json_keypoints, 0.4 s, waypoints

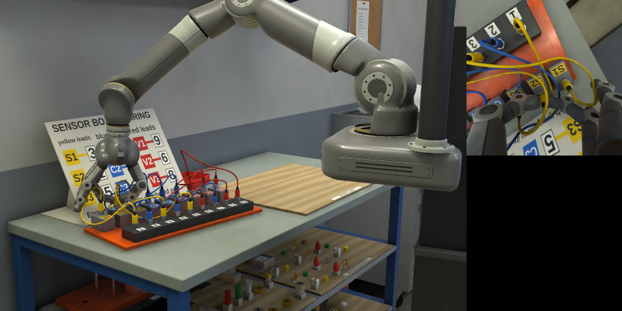R 715 106 71, 5 3 -100, 82 57 6, 7, tips 0 -17 157, 30 95 176, 0 13 160, -30 96 176. Base. Camera -159 1385 506, 38 -90 -20, -92 -39 1
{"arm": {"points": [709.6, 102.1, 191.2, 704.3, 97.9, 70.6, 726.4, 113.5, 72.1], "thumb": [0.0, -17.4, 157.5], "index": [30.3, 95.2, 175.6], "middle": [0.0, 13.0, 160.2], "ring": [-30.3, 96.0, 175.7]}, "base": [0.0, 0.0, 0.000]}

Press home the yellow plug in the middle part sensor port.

{"arm": {"points": [709.6, 102.9, 180.2, 707.0, 100.7, 59.8, 723.4, 112.2, 60.9], "thumb": [0.0, -4.9, 150.9], "index": [30.3, 95.7, 175.1], "middle": [0.0, -7.2, 148.4], "ring": [-30.3, 95.6, 175.9]}}
